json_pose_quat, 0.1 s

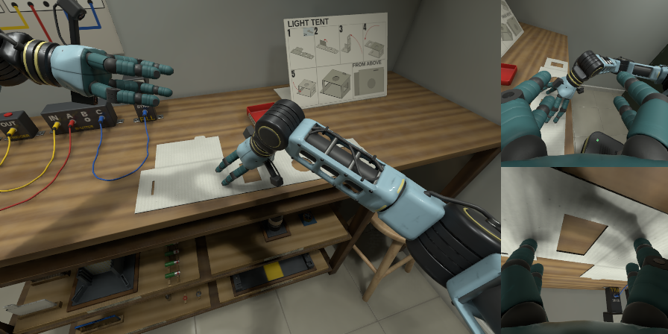R 550 128 24, 37 39 -85, -73 68 -1, 112, tips 18 -66 131, 19 68 130, -19 66 131, -19 -66 131. L 442 239 277, 27 -94 -22, -89 -33 31, 79, tips 19 47 131, 19 -49 131, -19 -49 131, -19 49 131. Base. Head 13 43. Camera 133 20 427, 71 16 -69, 22 -98 0
{"right": {"position": [0.550, 0.128, 0.024], "rotation": [0.256, -0.382, 0.881, 0.108], "gripper": 0.112, "thumb": [0.018, -0.066, 0.131], "index": [0.019, 0.068, 0.130], "middle": [-0.019, 0.066, 0.131], "ring": [-0.019, -0.066, 0.131]}, "left": {"position": [0.442, 0.239, 0.277], "rotation": [0.452, 0.691, -0.362, 0.432], "gripper": 0.079, "thumb": [0.019, 0.047, 0.131], "index": [0.019, -0.049, 0.131], "middle": [-0.019, -0.049, 0.131], "ring": [-0.019, 0.049, 0.131]}, "base": [0.000, 0.000, 0.000], "head": [0.220, 0.758]}

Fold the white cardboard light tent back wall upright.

{"right": {"position": [0.548, 0.095, 0.022], "rotation": [0.253, -0.366, 0.889, 0.104], "thumb": [0.019, -0.066, 0.131], "index": [0.019, 0.066, 0.131]}, "left": {"position": [0.480, 0.238, 0.249], "rotation": [0.394, 0.762, -0.295, 0.421], "gripper": 0.058, "thumb": [0.019, 0.033, 0.116], "index": [0.019, -0.036, 0.119], "middle": [-0.019, -0.036, 0.119], "ring": [-0.019, 0.036, 0.119]}, "base": [0.000, 0.000, 0.001]}
